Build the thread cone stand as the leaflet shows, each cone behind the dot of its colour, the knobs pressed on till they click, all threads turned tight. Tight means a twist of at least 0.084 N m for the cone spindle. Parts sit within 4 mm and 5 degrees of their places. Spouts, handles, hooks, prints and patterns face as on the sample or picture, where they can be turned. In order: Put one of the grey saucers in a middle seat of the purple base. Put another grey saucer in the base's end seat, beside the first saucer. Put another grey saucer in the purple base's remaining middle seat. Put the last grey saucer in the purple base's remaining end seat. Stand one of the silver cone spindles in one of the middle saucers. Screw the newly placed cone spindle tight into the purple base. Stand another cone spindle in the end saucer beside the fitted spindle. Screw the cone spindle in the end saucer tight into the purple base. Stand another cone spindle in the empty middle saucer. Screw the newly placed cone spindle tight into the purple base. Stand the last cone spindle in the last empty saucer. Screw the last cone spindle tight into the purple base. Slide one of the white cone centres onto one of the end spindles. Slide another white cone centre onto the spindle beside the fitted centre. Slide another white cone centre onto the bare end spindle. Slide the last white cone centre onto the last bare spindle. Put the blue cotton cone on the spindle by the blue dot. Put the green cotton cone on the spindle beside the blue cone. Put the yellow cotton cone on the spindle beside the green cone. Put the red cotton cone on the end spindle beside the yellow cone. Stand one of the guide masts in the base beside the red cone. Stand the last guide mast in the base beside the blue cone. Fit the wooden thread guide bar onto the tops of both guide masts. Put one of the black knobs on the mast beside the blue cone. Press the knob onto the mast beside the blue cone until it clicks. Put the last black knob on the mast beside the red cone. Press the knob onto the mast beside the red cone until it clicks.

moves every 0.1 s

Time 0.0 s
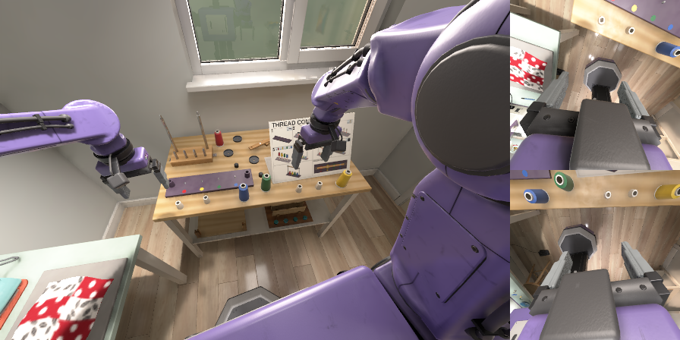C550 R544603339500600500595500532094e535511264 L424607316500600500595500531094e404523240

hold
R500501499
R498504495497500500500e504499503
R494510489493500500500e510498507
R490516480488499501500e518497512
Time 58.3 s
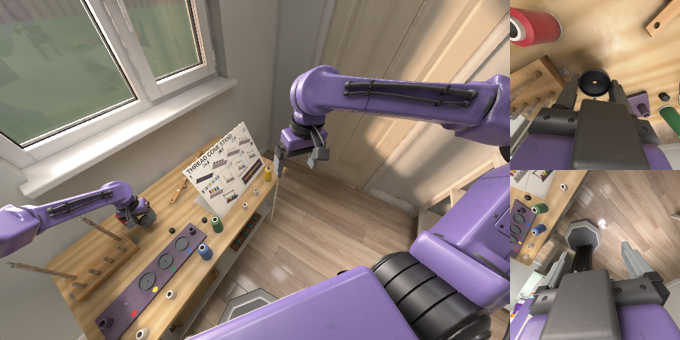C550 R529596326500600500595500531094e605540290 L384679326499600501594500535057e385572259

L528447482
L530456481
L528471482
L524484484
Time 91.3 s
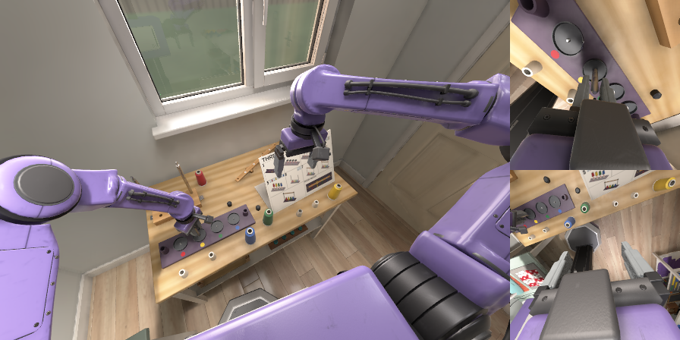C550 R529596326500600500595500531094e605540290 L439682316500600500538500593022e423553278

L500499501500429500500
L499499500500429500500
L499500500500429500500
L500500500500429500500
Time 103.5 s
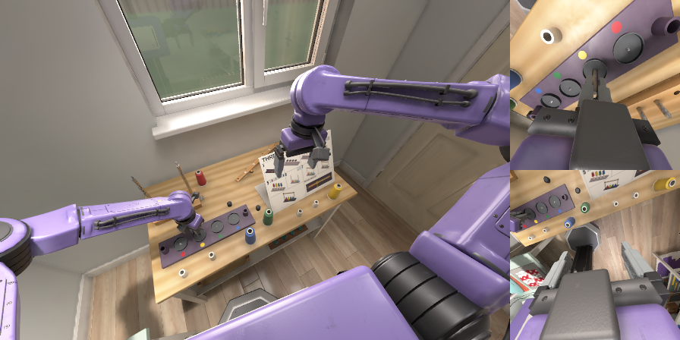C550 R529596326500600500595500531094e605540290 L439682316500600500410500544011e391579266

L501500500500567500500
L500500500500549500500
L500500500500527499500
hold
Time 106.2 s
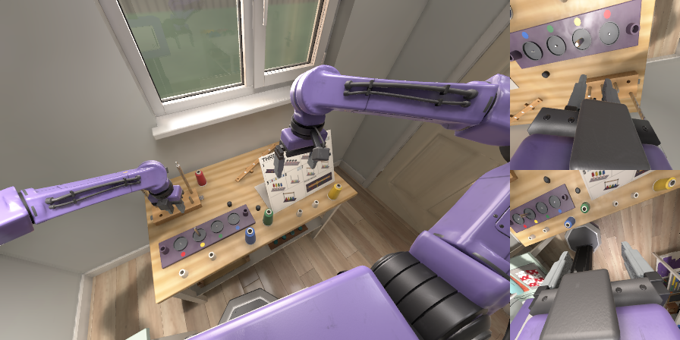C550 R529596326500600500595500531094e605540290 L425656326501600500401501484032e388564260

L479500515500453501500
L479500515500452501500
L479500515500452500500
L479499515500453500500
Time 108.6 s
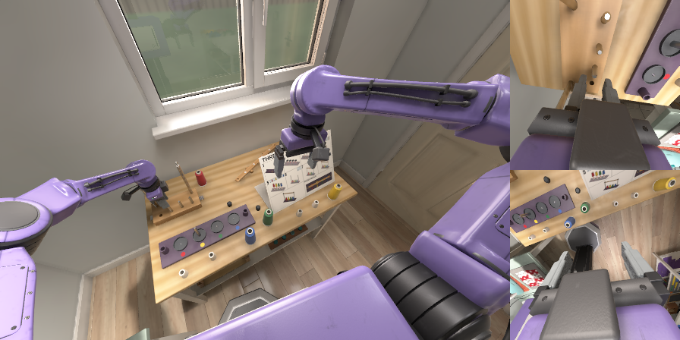C550 R529596326500600500595500531094e605540290 L401673343500600500546500411032e399573272

L499513500499500500500
L499524500
L499531501
L500530500
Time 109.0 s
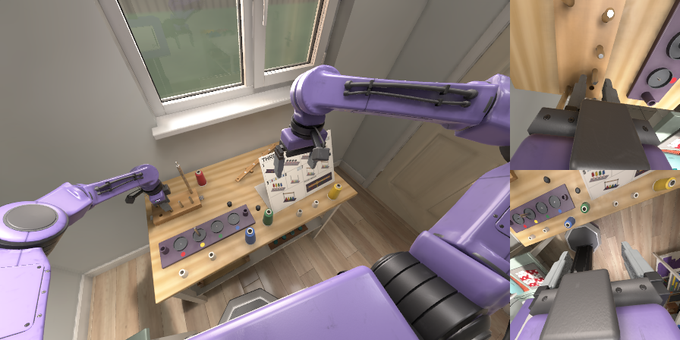C550 R529596326500600500595500531094e605540290 L401681343500600499546499411032e401578274

L500524500
L500514500
hold
hold
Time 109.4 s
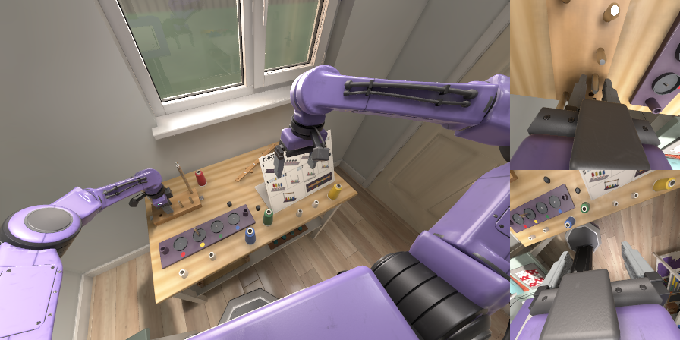C550 R529596326500600500595500531094e605540290 L401686343500600499546499411032e403583275

hold
L500500500500500500468
hold
hold
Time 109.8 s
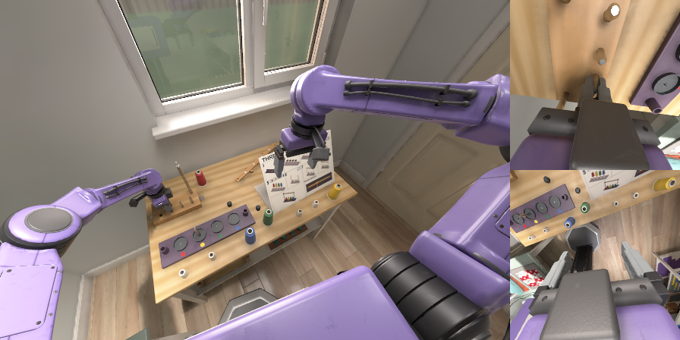C550 R529596326500600500595500531094e605540290 L401686343500600499546499411011e403583275

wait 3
L500494500
L500487499
L500473499
L501462498
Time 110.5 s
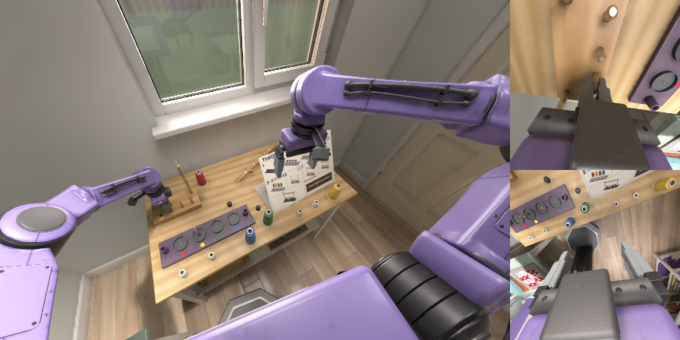C550 R529596326500600500595500531094e605540290 L401682343500600500546500411011e402580274

L502450494e487460488
L504444489e485456483
L506440484e484453478
L507438481
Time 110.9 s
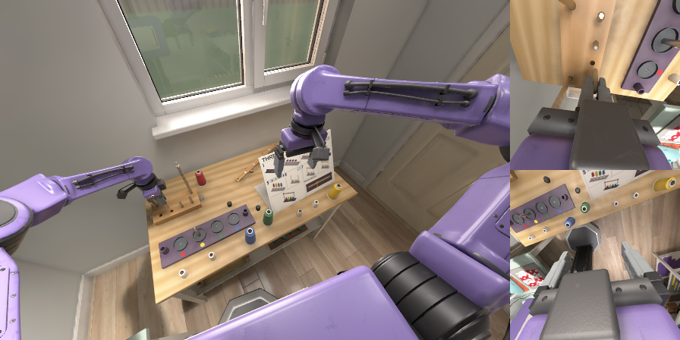C550 R529596326500600500595500531094e605540290 L402665341500600500546500411011e397565269

L507437480
L508437479
L509439478
L510444475
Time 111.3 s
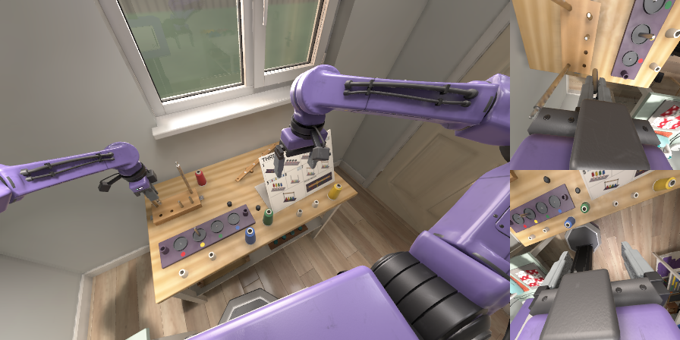C550 R529596326500600500595500531094e605540290 L404644334500600500546500411011e394550260

L510459473e493472471
L510475472
L508488477
L506495483
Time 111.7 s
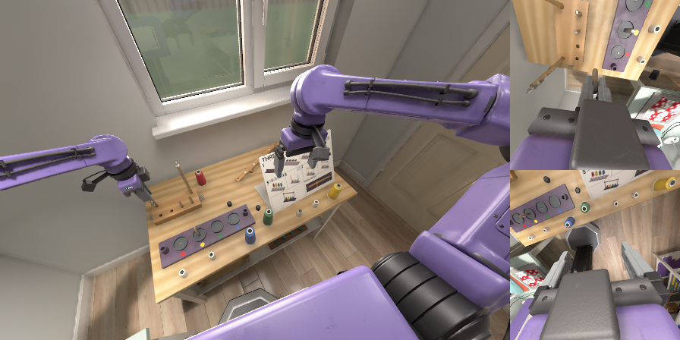C550 R529596326500600500595500531094e605540291 L408633325500600500546500411011e392541251

L507499481
L510500474
L514500464
L516499459e493488474
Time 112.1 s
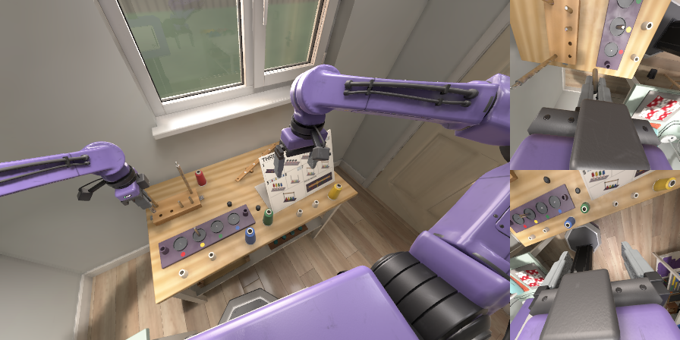C550 R529596326500600500595500531094e605540290 L411632317500600500546500411011e390538245

L514500464e493491477
L510500474
L505501486
L502500494
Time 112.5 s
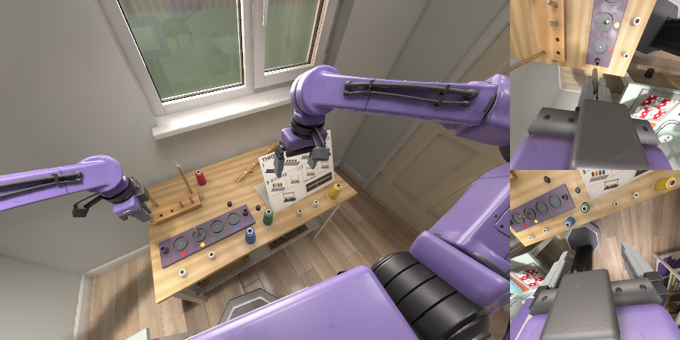C550 R529596326500600500595500531094e605540291 L414633307500600500546500411011e389536240

hold
hold
hold
hold
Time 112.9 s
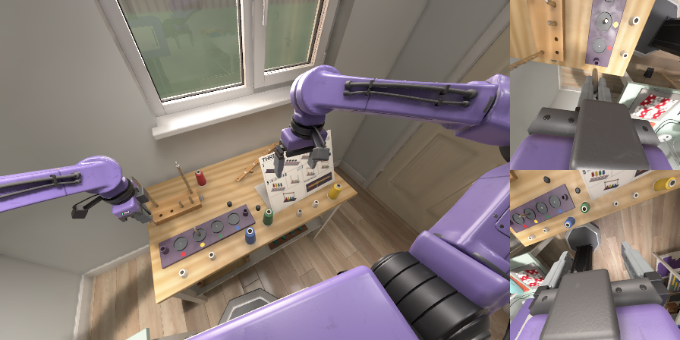C550 R529596326500600500595500531094e605540290 L415632307500600499546499411011e389536239

R500504500e500505500 L500505500e500505500
R500512500e500513500 L500513500e500513500
R500522500e500521500 L500522500e500521500
R500530500e500527501 L500529500e500527502
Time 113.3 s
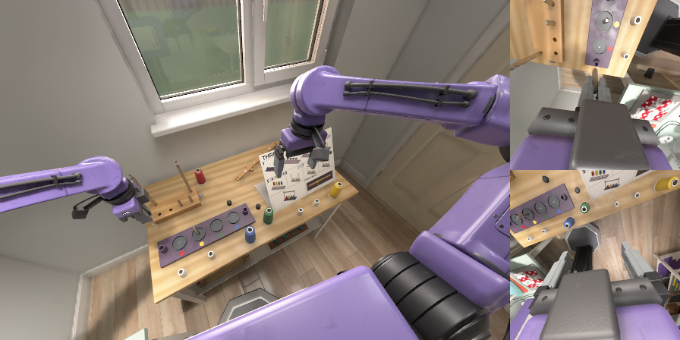C550 R529596326500600500595500531094e605539290 L415633307500600499546499411011e389535239

R500532500e500528501 L500532500e500528502
R500531500e500528501 L500531500e500528502
R500528500e500527500 L500527500e500527500
R500526500e500527500 L500526500e500527499
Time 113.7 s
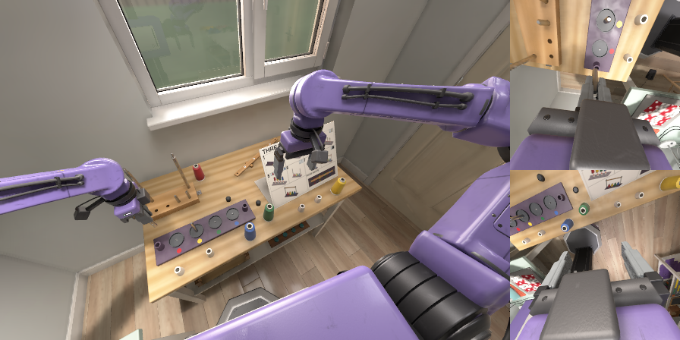C550 R529598326500600500595500531094e605539291 L415634307500600499546499411011e389535240

R500524500e500527499 L500524500e500527498
R500519500e500524499 L500519500e500524497
Le500515497
hold
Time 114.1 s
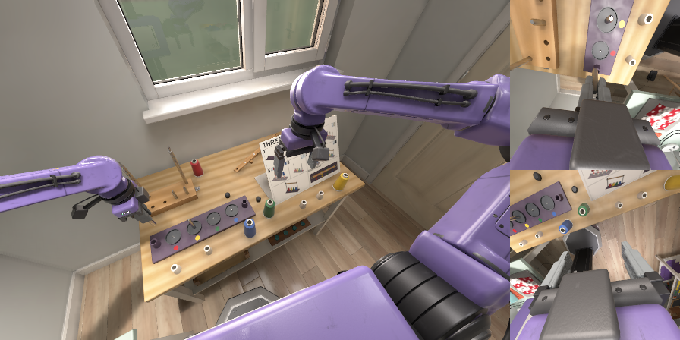C550 R529596326500600500595500531094e605539290 L415632307500600500546499411011e389535239

hold
hold
hold
hold
L501501500500496500500
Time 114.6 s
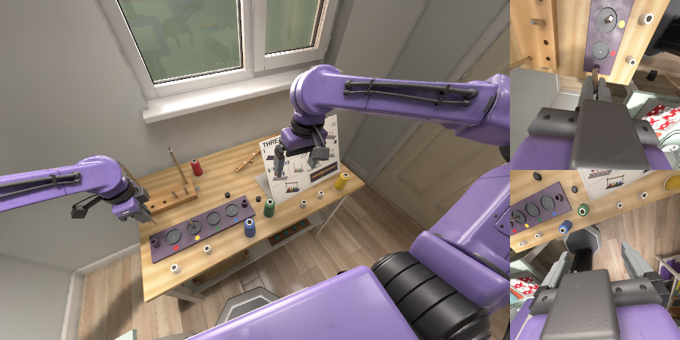C550 R529596326500600500595500531094e605540290 L415632307500600499546499411011e389536239

L501500500500490500500
L502499499500480500500
L503499499500470500500
L504499499500461501500e517485504
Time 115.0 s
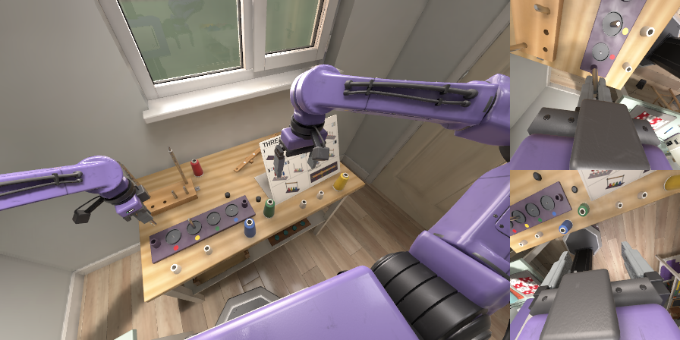C550 R529596326500600500595500531094e605540290 L415632307500600500566500425011e391533239

L505499500500455501500
L505499500500453500500
L504499500500452500500
L504499500500453500500
